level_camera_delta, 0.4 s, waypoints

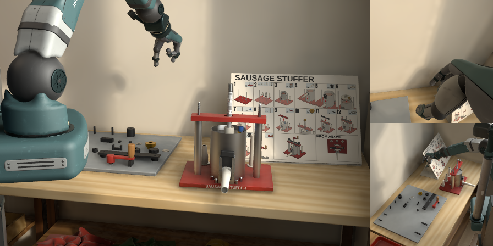R -60 223 1659, -19 90 40, 76 -12 64, 33, tips 15 13 124, 15 80 125, 6 44 74. Base. Camera 1391, 0 25 97, 100 -1 0

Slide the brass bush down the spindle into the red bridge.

R457565530507510521499t500500500i500500500m500500500 B500500500
